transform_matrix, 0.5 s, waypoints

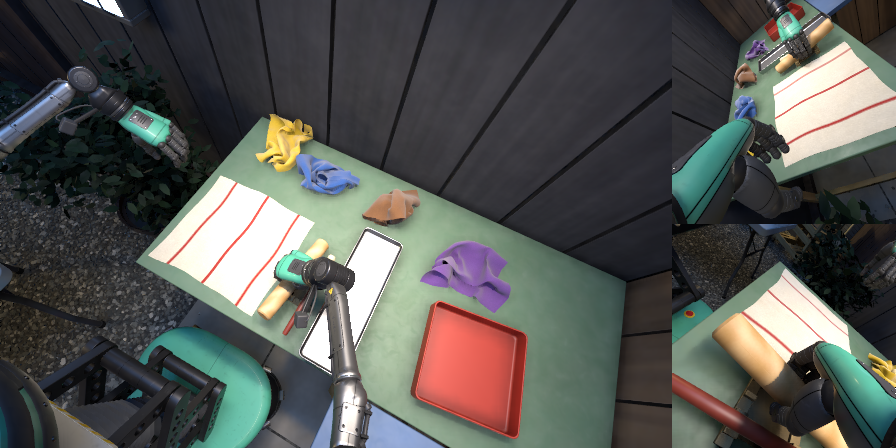R 455 -212 789, 0 0 -100, 2 100 0, 22, tips 14 27 124, 22 65 125, 4 65 125, -12 67 121, -27 70 109. L 567 216 900, -1 0 -100, -16 99 0, 46, tips 15 -16 124, 21 -77 125, 4 -77 125, -12 -78 122, -27 -80 109. Base. Camera 307 -365 1560, 41 15 -90, 45 -89 5
right matrix: -1.000 0.022 0.003 0.455 0.022 1.000 -0.003 -0.212 -0.003 -0.003 -1.000 0.789; gripper: 0.022; thumb: 0.014 0.027 0.124; index: 0.022 0.065 0.125; middle: 0.004 0.065 0.125; ring: -0.012 0.067 0.121; little: -0.027 0.070 0.109
left matrix: -0.986 -0.165 -0.007 0.567 -0.165 0.986 0.001 0.216 0.006 0.002 -1.000 0.900; gripper: 0.046; thumb: 0.015 -0.016 0.124; index: 0.021 -0.077 0.125; middle: 0.004 -0.077 0.125; ring: -0.012 -0.078 0.122; little: -0.027 -0.080 0.109
base: 0.000 0.000 0.000

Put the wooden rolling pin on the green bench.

right matrix: -1.000 0.022 0.003 0.456 0.022 1.000 -0.003 -0.212 -0.003 -0.003 -1.000 0.789; gripper: 0.030; thumb: 0.014 0.023 0.124; index: 0.022 0.069 0.125; middle: 0.004 0.069 0.125; ring: -0.012 0.071 0.121; little: -0.027 0.074 0.109
left matrix: -0.986 -0.167 -0.009 0.566 -0.167 0.986 0.003 0.216 0.009 0.004 -1.000 0.900; middle: 0.004 -0.078 0.125; little: -0.027 -0.081 0.109
